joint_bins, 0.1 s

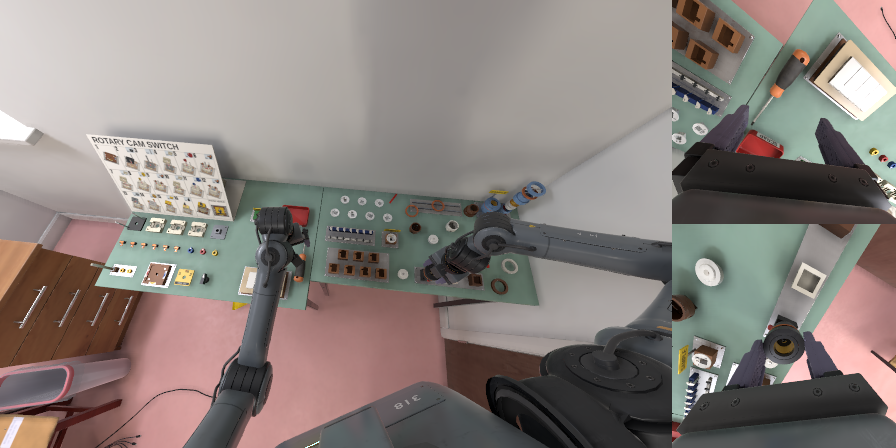R joints 22 82 -61 128 -62 -29 27, 240 -370 86, 1 0 -100, -99 -16 0, 54. L joints 15 -4 -29 96 11 -111 19, 461 45 126, 0 0 -100, 0 100 0, 94. Torso joints 592. Base. Camera 215 -20 821, 37 -13 -92, -33 -94 0

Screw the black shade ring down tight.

126 129 130 128 129 128 170 118 128 128 128 128 128 128 128 255 128 128 128 128
